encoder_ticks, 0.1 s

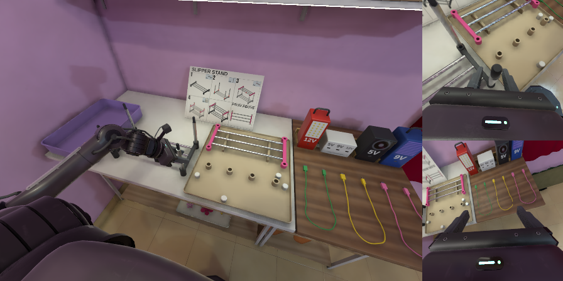R joints 68 116 -46 142 -57 6 -47, 411 -346 345, 67 11 -73, 0 -99 -15, 110. L joints -21 56 20 113 -59 -9 -126, 472 335 119, 57 -39 -73, -56 -83 0, 44. Torso joints 731. Base. Head 26 45. Camera 125 36 664, 63 31 -71, 44 -90 0
2827,3372,1519,3666,1401,2119,1509,110,1806,2682,2281,3329,1378,1948,613,44,731,0,0,2048,2347,2564

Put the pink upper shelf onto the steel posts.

2828,3374,1518,3667,1402,2119,1509,110,1779,2681,2320,3344,1364,1957,619,44,731,0,0,2048,2347,2564
